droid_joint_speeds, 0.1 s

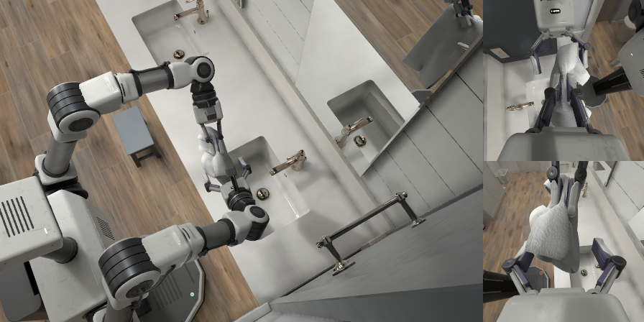R joints 159 -10 106 81 -74 56, 523 5 508, 7 89 -44, 100 -8 1, 96. L joints 155 -6 82 53 -89 68, 529 45 553, -19 -74 -65, -97 25 0, 9. Torso joints 829. Camera 403 -349 1518, 16 32 -93, 87 -49 -1

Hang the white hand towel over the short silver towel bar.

[-0.01, -0.29, -0.08, 0.26, -0.09, 0.02, 0.40, 0.00, 0.00, 0.00, 0.00, 0.00, 0.00, 0.94, 0.000]
